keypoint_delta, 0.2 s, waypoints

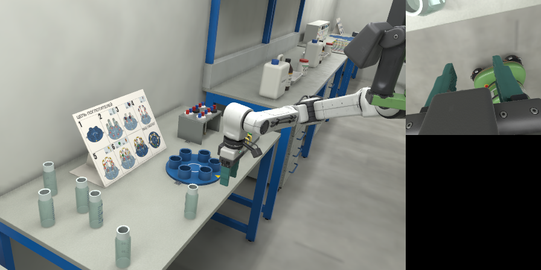R 147 617 998, 0 100 0, 48 0 88, 56. Base. Camera 1583, 4 42 90, 100 -10 0

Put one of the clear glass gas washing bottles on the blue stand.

R499500500501501500501500500 B526510501
